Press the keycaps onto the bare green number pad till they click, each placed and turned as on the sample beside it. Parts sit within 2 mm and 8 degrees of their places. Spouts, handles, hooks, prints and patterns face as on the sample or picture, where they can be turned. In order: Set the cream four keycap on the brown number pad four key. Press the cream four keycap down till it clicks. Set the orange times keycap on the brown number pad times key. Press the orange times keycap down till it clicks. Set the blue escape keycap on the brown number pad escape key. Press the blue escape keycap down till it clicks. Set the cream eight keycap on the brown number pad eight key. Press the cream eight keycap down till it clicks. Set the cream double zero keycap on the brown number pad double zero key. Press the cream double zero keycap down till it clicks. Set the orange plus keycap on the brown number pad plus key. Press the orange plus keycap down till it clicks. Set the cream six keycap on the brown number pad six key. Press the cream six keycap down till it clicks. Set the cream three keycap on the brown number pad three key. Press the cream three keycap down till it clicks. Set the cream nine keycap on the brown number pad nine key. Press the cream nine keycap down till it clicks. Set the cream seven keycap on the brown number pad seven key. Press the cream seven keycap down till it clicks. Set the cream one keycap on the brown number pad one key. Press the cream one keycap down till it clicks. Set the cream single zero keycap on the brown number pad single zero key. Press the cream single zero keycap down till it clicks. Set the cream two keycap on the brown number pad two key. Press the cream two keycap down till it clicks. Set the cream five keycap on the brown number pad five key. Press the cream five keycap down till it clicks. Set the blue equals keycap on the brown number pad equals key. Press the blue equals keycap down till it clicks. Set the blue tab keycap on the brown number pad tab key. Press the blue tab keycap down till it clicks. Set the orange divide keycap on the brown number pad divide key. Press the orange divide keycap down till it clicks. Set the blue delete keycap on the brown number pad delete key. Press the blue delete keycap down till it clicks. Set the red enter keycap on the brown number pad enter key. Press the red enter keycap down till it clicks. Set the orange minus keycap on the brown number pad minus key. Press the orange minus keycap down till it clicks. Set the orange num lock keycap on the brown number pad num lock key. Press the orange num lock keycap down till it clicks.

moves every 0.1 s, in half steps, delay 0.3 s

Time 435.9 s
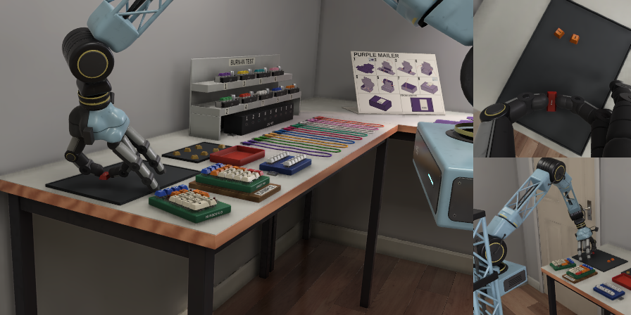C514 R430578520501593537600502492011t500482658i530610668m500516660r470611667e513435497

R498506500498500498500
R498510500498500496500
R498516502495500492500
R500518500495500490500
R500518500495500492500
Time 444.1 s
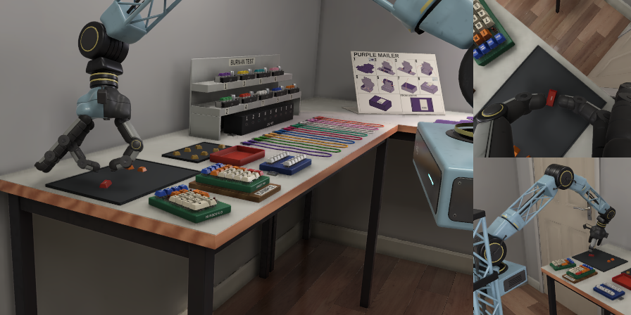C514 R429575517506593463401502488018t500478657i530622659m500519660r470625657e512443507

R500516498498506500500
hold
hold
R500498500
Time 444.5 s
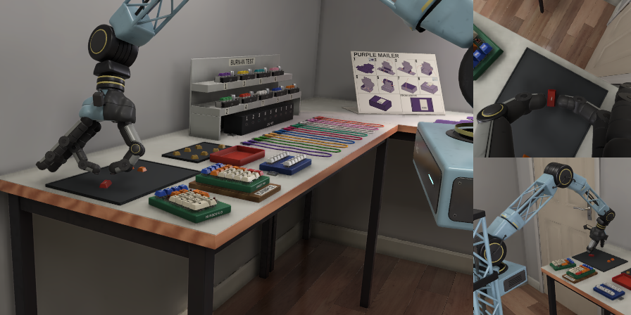C514 R429577517500593463400502506018t500478657i530622659m500519660r470625657e513442508

hold
hold
R500506500502502500500
R500512498502504500500
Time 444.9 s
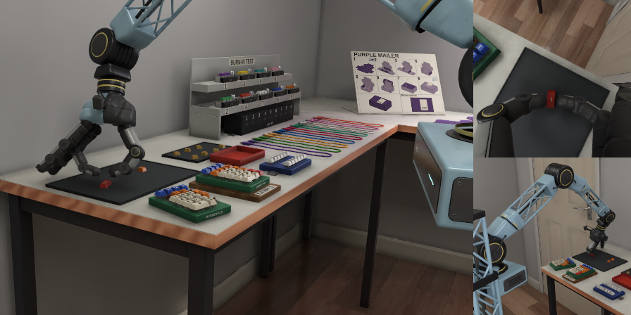C514 R429578517499593462400502506018t500478657i530622659m500519660r470625657e513442508

R500522498
R500526500500502500500
R500522500
R500512500
hold
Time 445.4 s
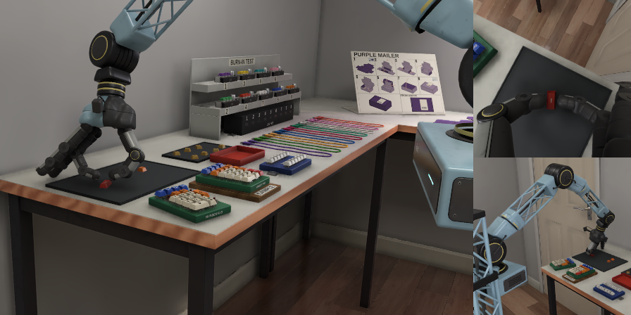C514 R429581517499593463400502508018t500478657i530622659m500519660r470625657e512444508

Rr500498502
hold
Rr500497503
Rt500502500i500503498m500499500r500498502
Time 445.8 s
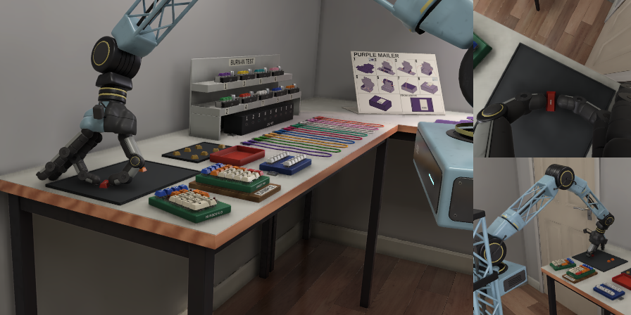C514 R429583517497593464400500508017t500478657i530622659m500519660r470626655e512444508

Rt500505500m500495500
hold
Rt500504500m500495500
Rt500499500m500499500
Rt500500499i500497503m500497498r500497503
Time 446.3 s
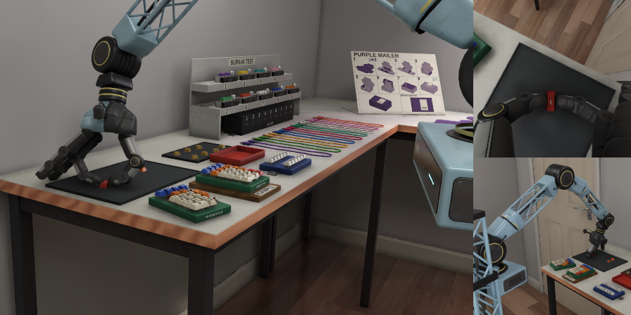C514 R429583517497593464400500509014t500480657i530624658m500517660r470626656e513444508

Ri500494505r500494505
Rt500501500i500493506m500497499r500493506
R500508498i500493505r500492507
R502512498i500493505
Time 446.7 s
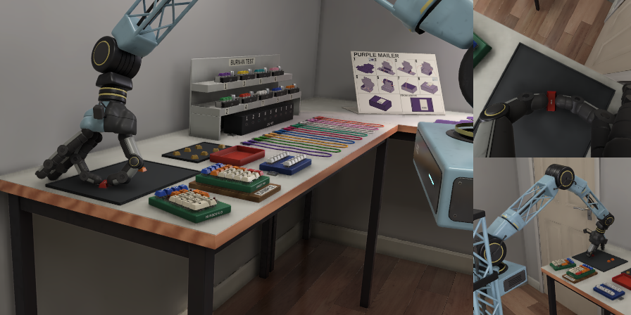C514 R429583517497593464400500508011t500481657i530624657m500515660r470626656e512444508

R502518498
R502526500
R502530500
R502532500
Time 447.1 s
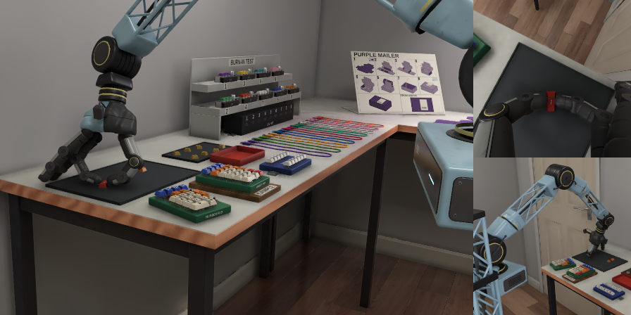C514 R429583517496593464400499509011t500481657i530615664m500515660r470625656e513444508

R502530500
R502526500t500502501i500499501
R502524500
R502520500
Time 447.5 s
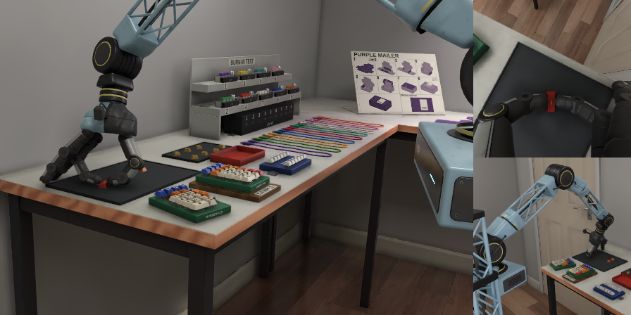C514 R429583517495593465400498509011t500480656i530613666m500515659r470625656e512444508

R502516500
R502514500
R502510500
R502508500
R502506500
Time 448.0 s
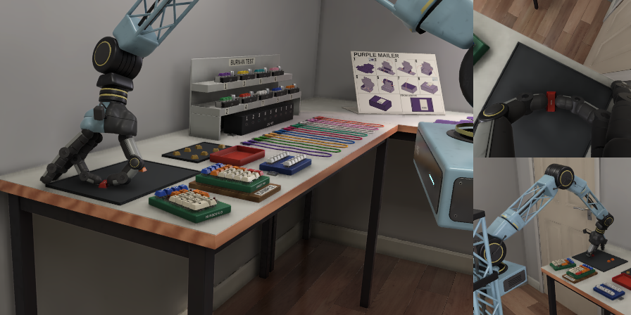C514 R429583517496593464400499509011t500481656i530612667m500515659r470625656e513443508

R502502500
R502500500
R502496500
R502492498
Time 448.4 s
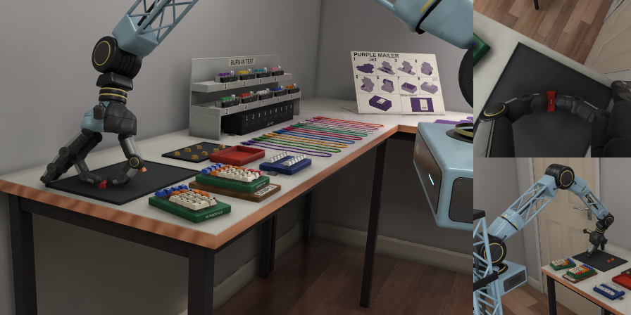C514 R429582517496593464400499509011t500481658i530612667m500515660r470625657e513443508

R502486498
R502482498t500502499r500494505
R502484500
R500488500r500497502
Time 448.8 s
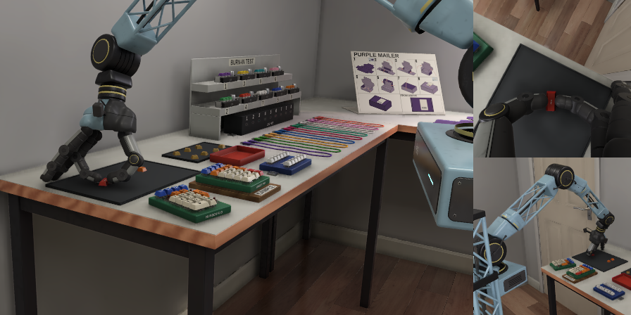C514 R429581517498593463400501509011t500481658i530612667m500515660r470621661e513443508

hold
R500498500r500498502
Rr500496502
Rr500497502
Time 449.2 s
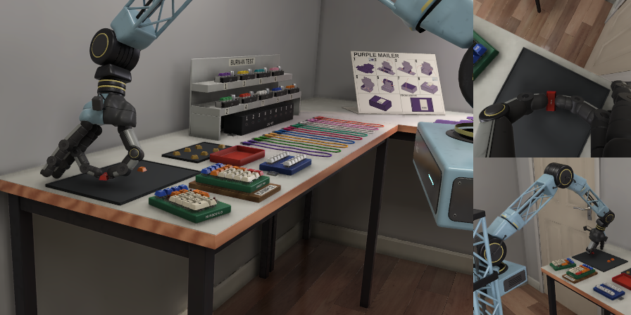C514 R429578517498593463400502509011t500481658i530612667m500515660r470616664e513442507

R502498500
R516490493500494500500i500499501r500499501
R533480484500486500500
R560480469500476502500e525458484
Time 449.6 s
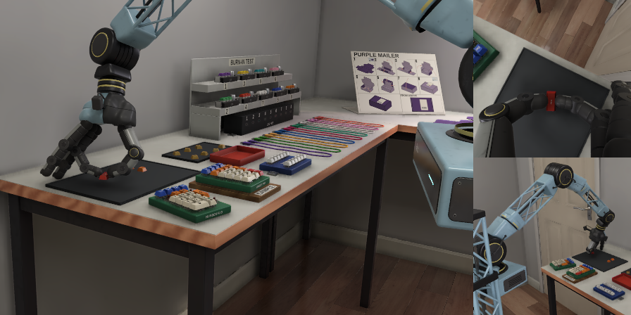C514 R429578517499593463400502509011t500481658i530612667m500515660r470612667e513442507

R579484460500466502500
R591492453500460500500
R593492453500460500500
R595494453498460500500
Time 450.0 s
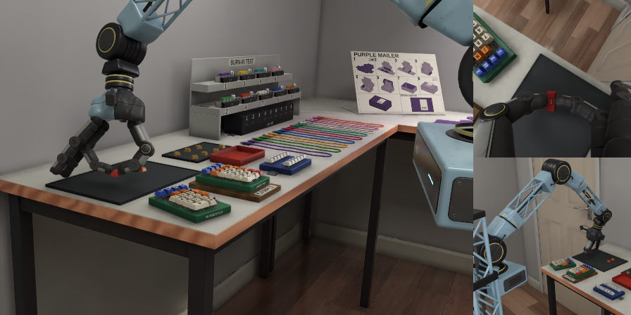C514 R438575513502593463400501496011t500481658i530611668m500515660r470611667e517437506

R595492453498460500500
R593494455500460498500
R593494453500460498500i500501499m500497499r500499500
R593494453500460498500i500500499
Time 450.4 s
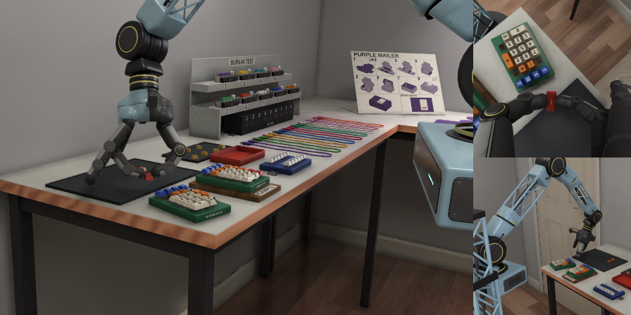C514 R457573503511593465405499469011t500481658i530611668m500515660r470611668e524427503

R593494455498462500500r500499501
R581498460498466500500t500503499i500499501
R570504467498470498500
R544510477500480498500
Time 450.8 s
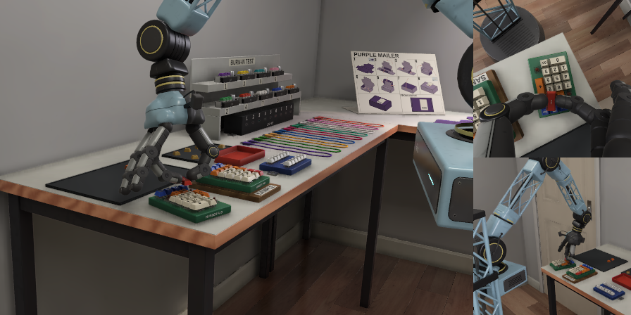C514 R476572494520593470418499443010t500481658i530611668m500515660r470610668e531418499

R523514486500490498500m500496498r500501499
R510510495
hold
R500500500500500500500t500502499i500501499r500499500
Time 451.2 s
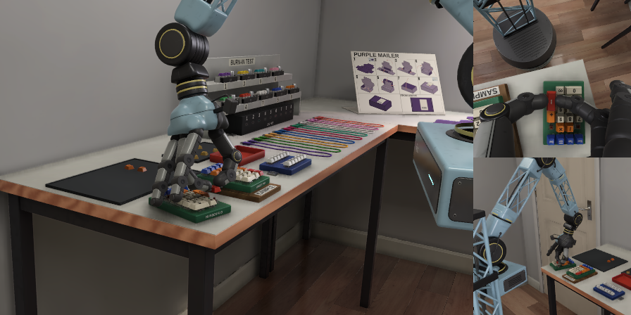C514 R489574487525593473429499429010t500481658i530610668m500515661r470610669e536414495

hold
hold
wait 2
R502506498
R502512496498500502500
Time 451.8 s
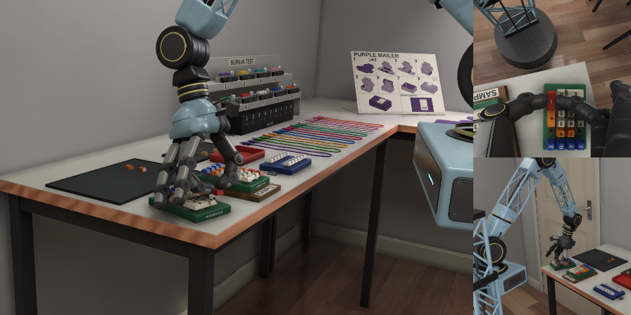C514 R489574487526593473430499429010t500481658i530611668m500515661r470609668e535414496

R502512496
R500510500
R500506500
R500504500
hold
